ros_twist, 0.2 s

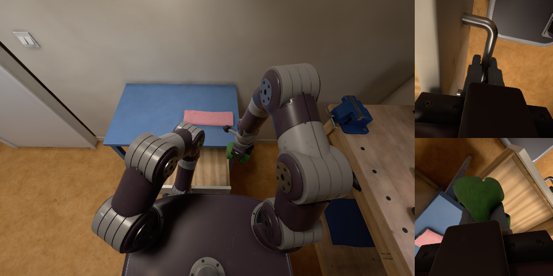R 361 -142 921, -1 0 -100, -83 56 1, 20. L 220 103 702, 4 -1 -100, -100 0 -4, 12. Base. Head 0 58. Camera 11 2 1638, 53 0 -85, 0 -100 0

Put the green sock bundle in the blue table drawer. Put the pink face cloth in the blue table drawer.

right_twist: {linear: {x: 0.000, y: -0.002, z: 0.000}, angular: {x: 0.00, y: 0.00, z: 0.00}}
right_gripper: {position: 0.011}
left_twist: {linear: {x: -0.012, y: 0.002, z: 0.000}, angular: {x: -0.02, y: 0.04, z: 0.01}}
left_gripper: {position: 0.000}
cmd_vel: {linear: {x: 0.000, y: 0.000}, angular: {z: 0.00}}
head: {pan: 0.00, tilt: 0.00}
